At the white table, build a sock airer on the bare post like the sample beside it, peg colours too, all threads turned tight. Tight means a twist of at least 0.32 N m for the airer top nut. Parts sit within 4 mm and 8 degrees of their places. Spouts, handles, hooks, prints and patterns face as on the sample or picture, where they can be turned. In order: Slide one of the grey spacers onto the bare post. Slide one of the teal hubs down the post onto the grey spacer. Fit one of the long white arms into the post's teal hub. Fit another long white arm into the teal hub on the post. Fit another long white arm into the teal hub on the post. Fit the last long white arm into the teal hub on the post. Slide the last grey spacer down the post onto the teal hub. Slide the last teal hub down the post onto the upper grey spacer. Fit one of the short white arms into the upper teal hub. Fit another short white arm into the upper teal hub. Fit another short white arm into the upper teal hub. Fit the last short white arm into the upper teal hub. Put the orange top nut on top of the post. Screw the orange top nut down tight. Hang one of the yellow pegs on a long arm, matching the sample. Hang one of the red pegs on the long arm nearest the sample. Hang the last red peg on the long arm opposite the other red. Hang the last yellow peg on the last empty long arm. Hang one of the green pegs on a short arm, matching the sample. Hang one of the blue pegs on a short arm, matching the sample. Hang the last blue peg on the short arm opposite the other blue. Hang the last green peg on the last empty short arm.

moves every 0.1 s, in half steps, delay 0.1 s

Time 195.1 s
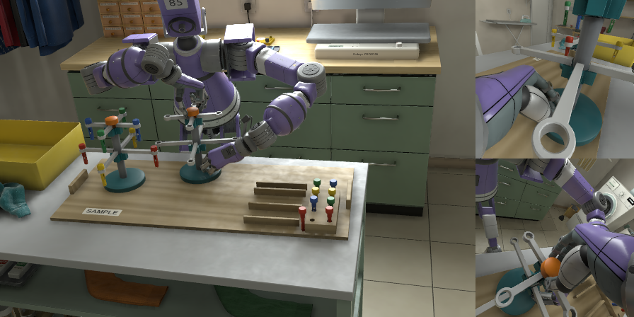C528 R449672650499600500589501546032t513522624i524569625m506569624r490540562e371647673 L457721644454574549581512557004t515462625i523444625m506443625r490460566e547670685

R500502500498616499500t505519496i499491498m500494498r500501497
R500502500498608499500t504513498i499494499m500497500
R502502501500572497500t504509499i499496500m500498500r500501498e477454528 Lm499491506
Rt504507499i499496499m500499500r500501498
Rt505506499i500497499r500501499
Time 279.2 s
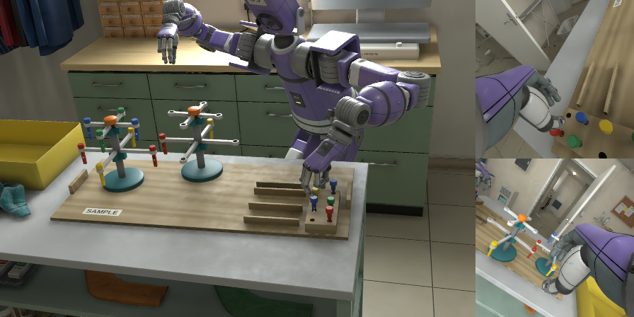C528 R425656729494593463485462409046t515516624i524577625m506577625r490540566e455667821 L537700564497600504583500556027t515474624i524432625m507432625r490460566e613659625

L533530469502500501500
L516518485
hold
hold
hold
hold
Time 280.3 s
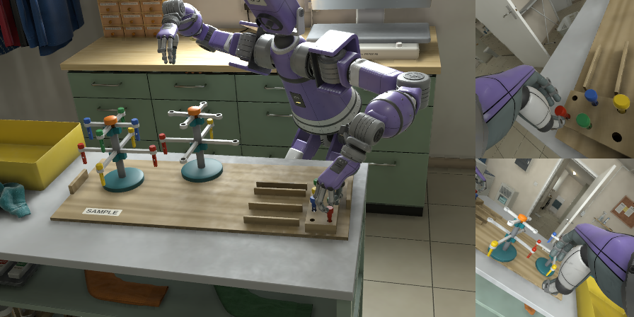C528 R425656729494593463485462409046t515516624i524577625m506577625r490540566e455667821 L544709559498600504583499556027t515474624i524432625m507432625r490460566e613660626

L500510500t500497500i500502500m500503500
L500504500t500495500i500504500m500505500
L500502500m500505500
Lt500495500i500504500m500505500
Lt500496500i500504500m500505500
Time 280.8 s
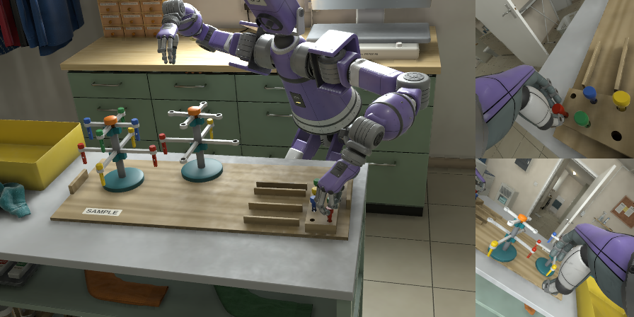C528 R425656729494593463485462409046t515516624i524577625m506577625r490540566e455667821 L544711559498600504583499556019t515470624i524435625m507436625r490460566e613661626

Lt500498500i500504500m500505500
Li500499500m500501499
Lt501493498i500501499m499502498
Lt501489497i499502499m499504498r500500497
Lt501487496i499505499m499506498
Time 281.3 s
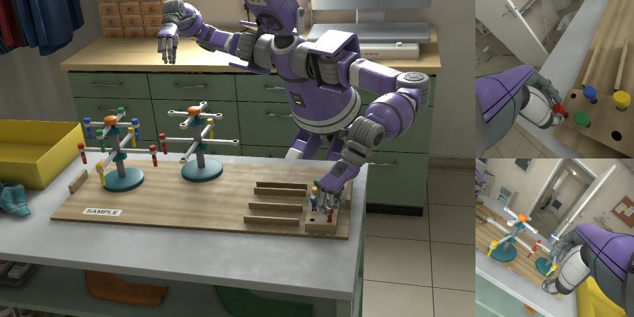C528 R425656729494593463485462409046t515516624i524577625m506577625r490540566e455667821 L544711559498600504583499556016t515468625i524437625m506438625r490460566e613661626

Lt501489497r500500497
L500496500i499506499r500500497
L500476500i499506498
L499454502t500490497r500500497
L496442505500496500500r500500497
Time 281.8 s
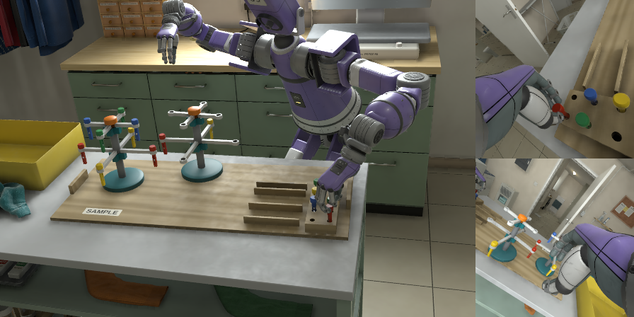C528 R425656729494593463485462409046t515516624i524577625m506577625r490540566e455667821 L544708559498600504583499556014t515467624i523437625m506439625r490460561e613661626

L492436511500488500500
L477434530500478500500r500499497
L462432551500472500500
L449436569500468500500
L446446577500466500500r500499499
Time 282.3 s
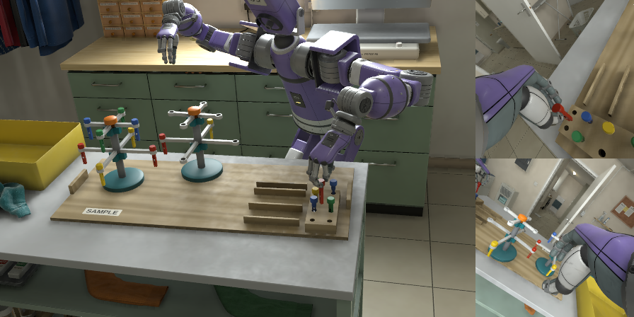C528 R425656729494593463485462409046t515516624i524577625m506577625r490540566e455667821 L538692567497600504572499569014t515467624i523437625m506439625r490459557e614658627

L439452582502464501500
Re499500502 L437456585503462500500e463490475
L436460587503464500500e451488466
L436464587502464501500e436482462
L434470593503464500500e418482456
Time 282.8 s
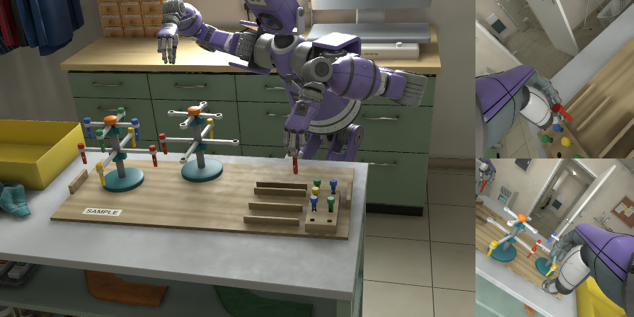C528 R425656729494593463485462409046t515516624i524577625m506577625r490540566e455667821 L522680588496600503547500588014t515467624i523437625m506439625r490458556e608656622

Re500500500 L435472591501464498500e401476459
L434478593501464498500e390472463
L434482593502464501500e382454474
L435486594503466500500e384434488
L435488594503466500500t499489497r500499500e385416504
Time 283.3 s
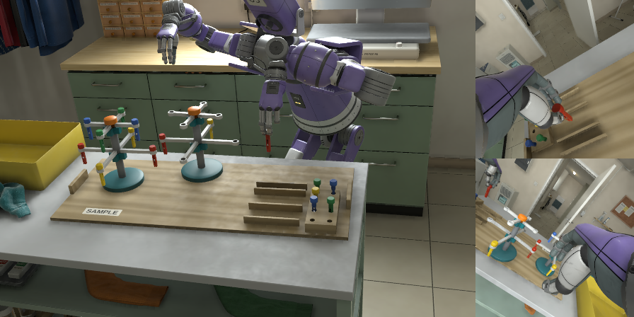C528 R425656729494593463485462409046t515516624i524577625m506577625r490540566e454667821 L504674612495600501516499599014t515467624i523437625m506439625r490458556e582649612

L435496594501466498500e380410521
L435500594500466500500e381410536
L440508587502466501500e394416548
L448514576502470501500e409426555
L462520554502476501500e432456541
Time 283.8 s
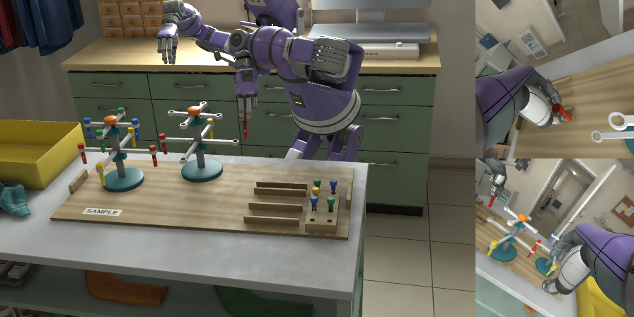C528 R425657729494593463485462409046t515516624i524577625m506577625r490540566e454667821 L488674635495600500486499599014t514467624i523438625m506439625r490457556e552627618

L477524535502484501500e453476530
L489518514502492501500e480490513
hold
hold
hold
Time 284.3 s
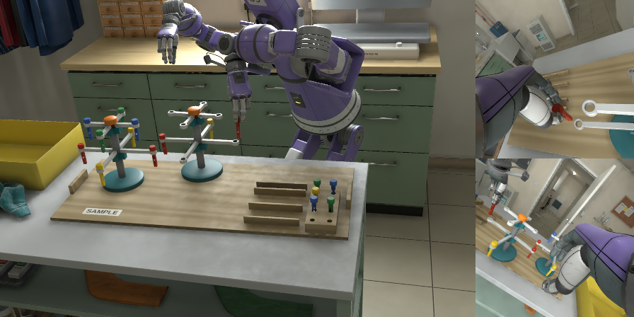C528 R425656729494593463485462409046t515516624i524577625m506577625r490540566e454667821 L484677642495600500476499597014t514467624i523438625m506439625r490457556e542620625

hold
L492502507
L486504512
L481506516
L482506514
L490508507
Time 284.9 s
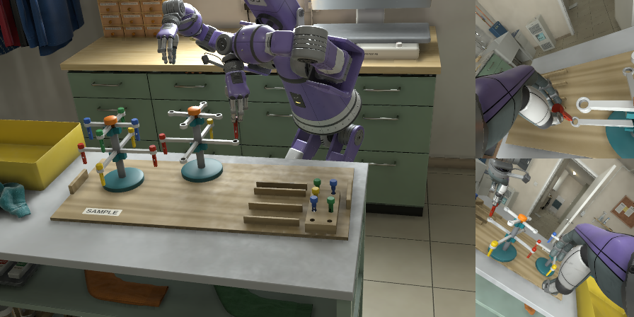C528 R425656729494593463485462409046t515516624i524577625m506577625r490540566e455667821 L481678644495600500477499597014t514467624i523438625m506439625r490457556e539620626

L500510500
L504512498
L505512496
L501512498
L500512500
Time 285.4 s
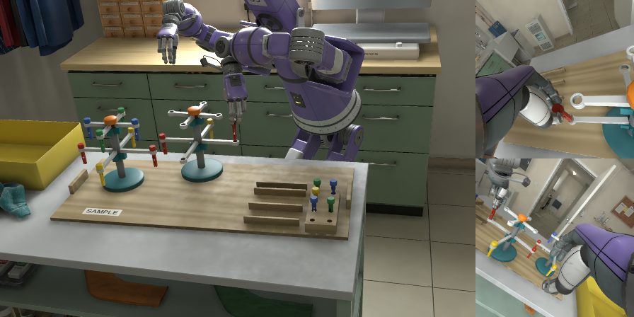C528 R425656729494593463485462409046t515516624i524577625m506577625r490540566e455667821 L481681644495600500477499597014t514467624i523438625m506439625r490457556e537621626

hold
hold
hold
L500520500500508500500
L500540500500516500500
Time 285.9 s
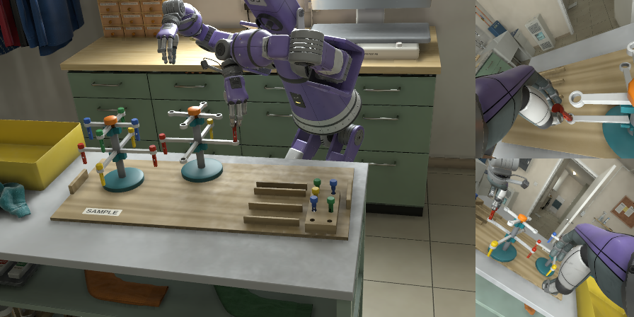C528 R425656729494593463485462409046t515516624i524577625m506577625r490540566e455667821 L481682644495600500477499597014t514467624i523438625m506439625r490457556e537622626

L500554500500520500500
L500554500500520500500
L498540496500514500500
L498524493499510502500e504508495
hold
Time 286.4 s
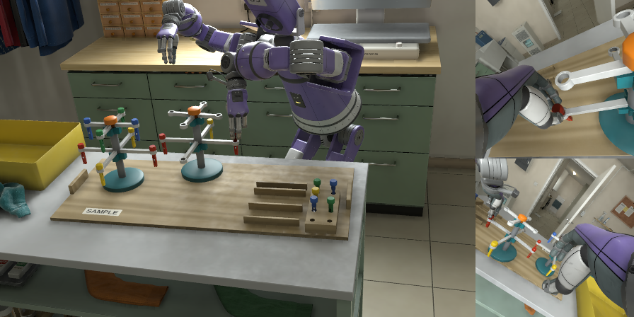C528 R425656729494593463485462409046t515516624i524577625m506577625r490540566e455667821 L480694644495600501491499600014t514467624i523438625m506439625r490457556e537628623

L501504498
hold
hold
L498498499t501492498i499504499m500505498
Lt500497499i500501499m500502499
L500498500t500501500i500499500m500499500
